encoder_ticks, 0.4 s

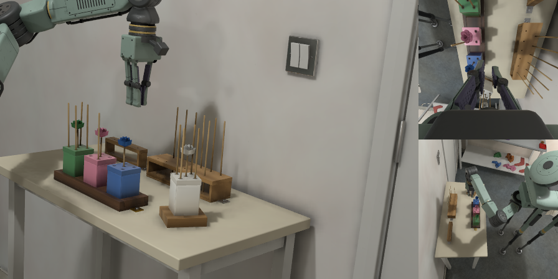R joints -54 115 65 106 58 105 27, 626 -52 242, -1 0 -100, 100 1 -1, 15. Torso joints 617. Base. Camera -317 -1263 520, 68 69 -23, 72 -68 8
1439,3352,2787,3259,2707,3239,2350,15,617,0,0,2048

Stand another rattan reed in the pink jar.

1618,3362,2899,3064,2775,3231,2400,15,617,0,0,2048
